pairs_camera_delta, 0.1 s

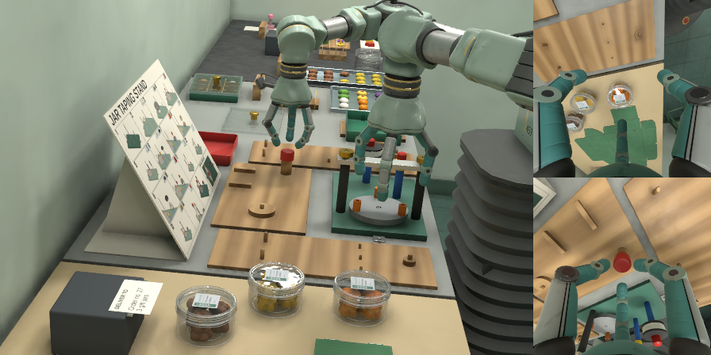R 50 -88 1787, -6 93 37, 92 -9 37, 40, tips 0 -28 147, 24 14 147, -24 14 147. L 206 3 1308, -6 92 38, 98 -2 22, 109, tips 0 63 147, 54 -31 147, -54 -31 147. Base. Camera 1462, 6 -92 -38

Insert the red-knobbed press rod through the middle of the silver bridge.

R: position x=-1 y=+6 z=+3 grip=-1 index index_x=+0 index_y=+0 index_z=+0 middle middle_x=+0 middle_y=+0 middle_z=+0 | L: position x=+0 y=+0 z=+0 grip=+1 thumb thumb_x=+0 thumb_y=+0 thumb_z=+0 index index_x=+0 index_y=+0 index_z=+0 middle middle_x=+0 middle_y=+0 middle_z=+0 | base forward=+0 left=+0 turn_left=+0.0
